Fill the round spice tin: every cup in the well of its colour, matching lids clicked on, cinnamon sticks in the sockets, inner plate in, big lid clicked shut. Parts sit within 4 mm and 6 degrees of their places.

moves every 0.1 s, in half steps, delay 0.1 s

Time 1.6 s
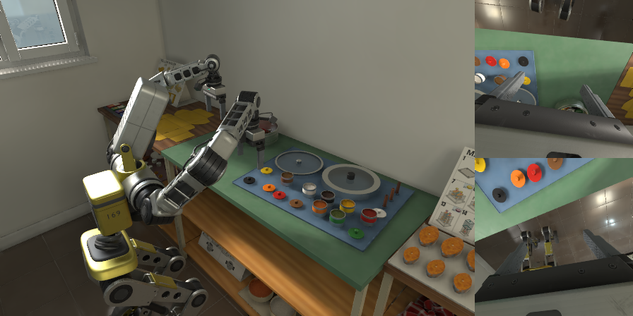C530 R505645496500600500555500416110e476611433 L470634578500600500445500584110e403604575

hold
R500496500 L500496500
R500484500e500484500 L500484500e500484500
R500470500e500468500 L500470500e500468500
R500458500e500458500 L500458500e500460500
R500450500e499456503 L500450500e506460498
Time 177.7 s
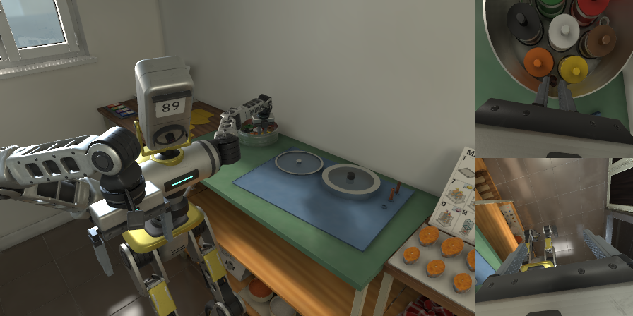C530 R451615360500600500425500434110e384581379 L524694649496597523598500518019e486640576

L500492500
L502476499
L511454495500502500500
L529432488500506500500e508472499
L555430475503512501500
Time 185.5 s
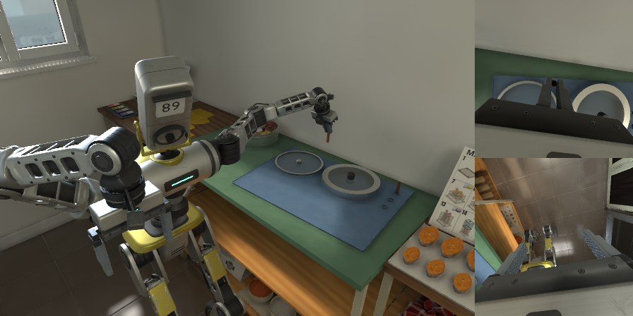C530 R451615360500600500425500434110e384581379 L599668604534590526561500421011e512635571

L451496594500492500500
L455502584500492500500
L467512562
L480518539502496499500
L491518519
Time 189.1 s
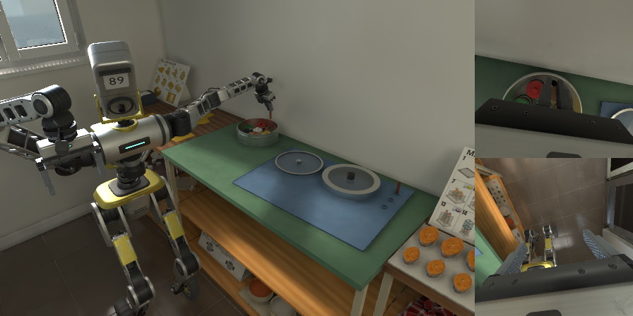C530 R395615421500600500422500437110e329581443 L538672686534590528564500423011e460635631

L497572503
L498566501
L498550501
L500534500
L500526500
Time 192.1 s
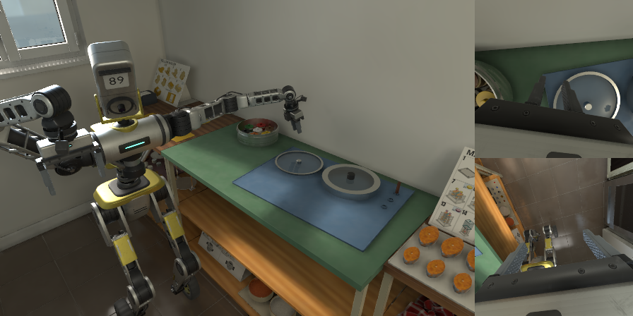C530 R395615421500600500422500437110e329581443 L570680629526596511539500408032e483636617

L541514426498510505500
L528520449500508504500
L513520475
L505514491
L502508499
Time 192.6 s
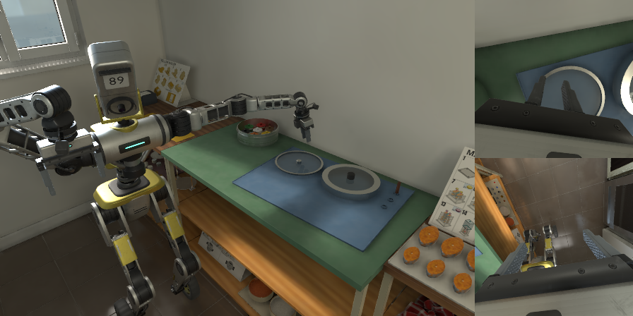C530 R395615421500600500422500437110e329581443 L578685615523597508532500405032e493634606

hold
hold
hold
B502500500
B508500500
B517500501
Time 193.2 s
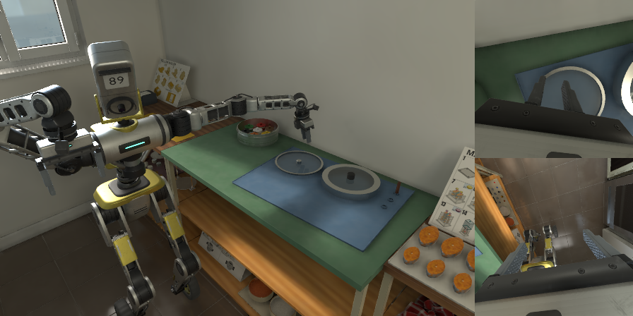C530 R395615421500600500422500437110e329581442 L578685614523597508532500405032e493634606

B526500501
B534500502
B541500502
B547500502
B553500502
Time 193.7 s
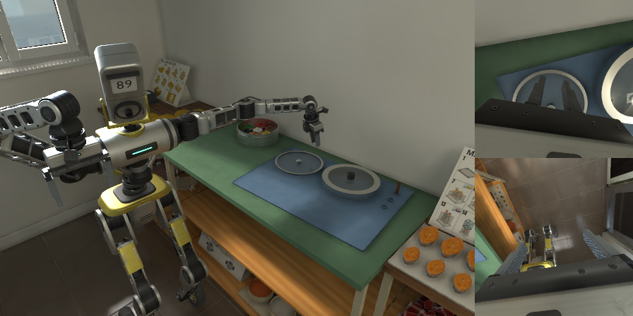C530 R407615407500600500423500436110e339581431 L588685602523597508532500405032e502634595

B559500503
B564500503
B567500503
B569501503
B570501503
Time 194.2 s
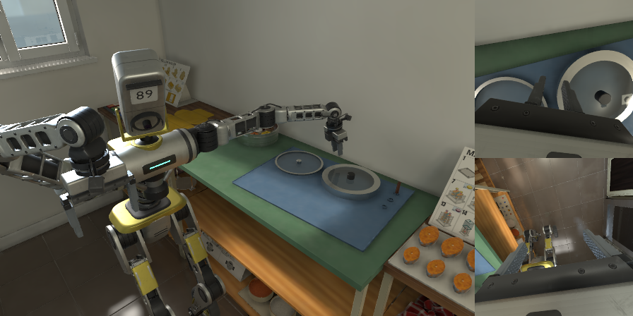C530 R430615381500600500423500436110e361581405 L609685578523597508533500406032e523634571

B570500503
B568500503
B566500503
B564500503
B560500503
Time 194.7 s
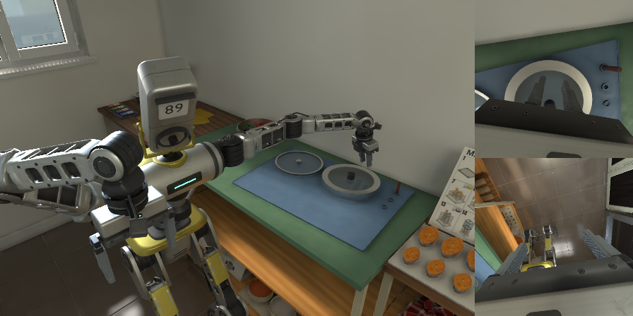C530 R455615353500600500424500435110e387581376 L633685552523597509534500406032e546634544

B555500503
B548500502
B542500502
B535500502
B527500501
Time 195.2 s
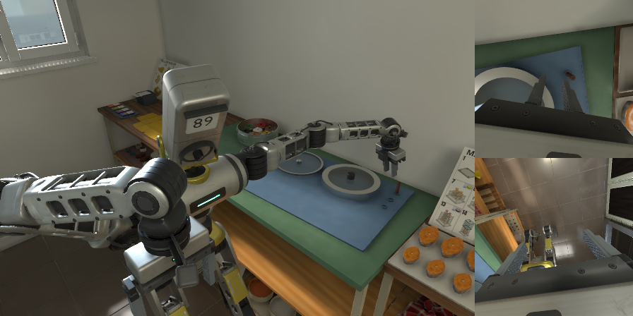C530 R474615333500600500425500434110e406581354 L650685533522597509535500406032e564634523

B518500501
B509500500
hold
hold
hold
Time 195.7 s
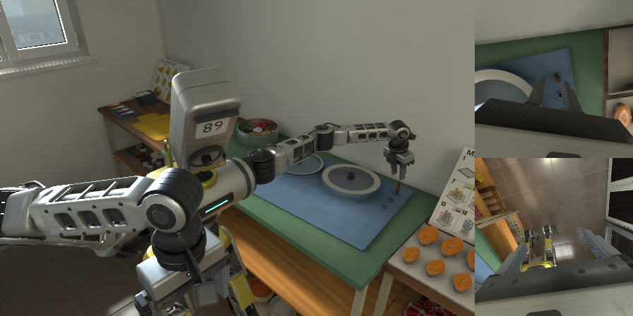C530 R479615328500600500425500434110e412581347 L654685529522597509535500406032e570634517

hold
hold
L503506492
L506514484
L507526486
L504532494
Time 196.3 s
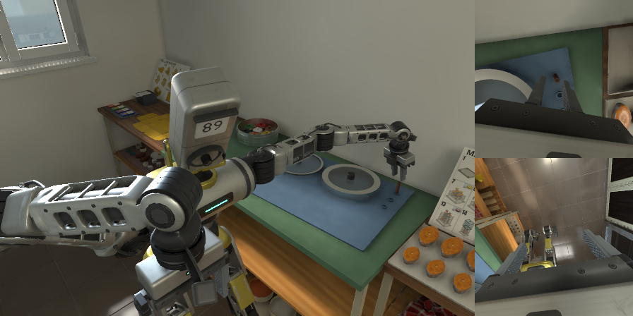C530 R479615328500600500425500434110e412581347 L655687527522597509535500406032e570634516

L501528497
L499518498
L500508500
hold
hold
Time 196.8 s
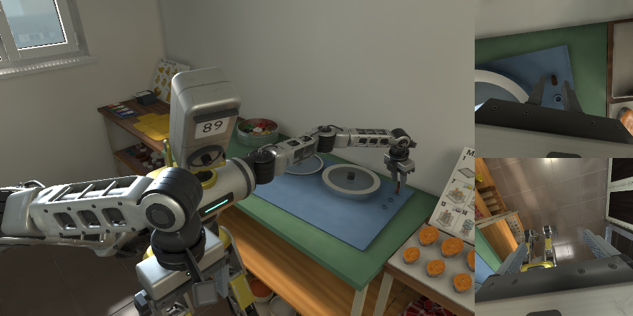C530 R479615328500600500425500434110e412581347 L655693526522597509535500406032e571635516

L500500500500500500474
hold
hold
hold
L500498500
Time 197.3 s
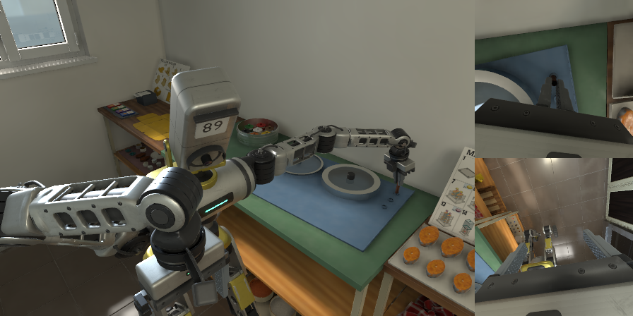C530 R479615328500600500425500434110e412581347 L655693526523597509535500406010e571635515

L498484501500500500496
L495464504
L479442517500504500500
L459430532500508500500
L440438549500510500500
